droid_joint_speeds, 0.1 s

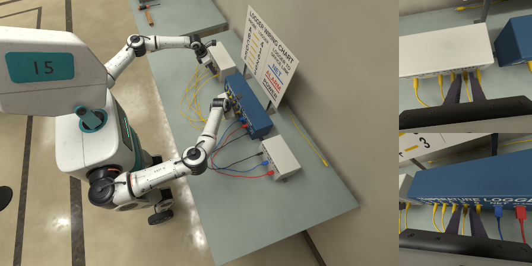R joints 88 2 -101 56 -102 44 69, 680 84 59, 50 35 -79, -1 -91 -41, 24. L joints 93 44 -102 58 -88 59 14, 681 394 61, 39 -1 -92, -1 -100 0, 24. Torso joints 357. Base. Camera 334 -481 973, 11 46 -88, 94 -34 -7

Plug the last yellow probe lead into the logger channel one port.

[0.20, 0.24, -0.03, 0.50, -0.15, 0.13, 0.36, 0.82, 0.03, 0.03, 0.00, 0.05, -0.01, 0.02, 0.02, 0.81, 0.000, 0.000, 0.000, 0.00]
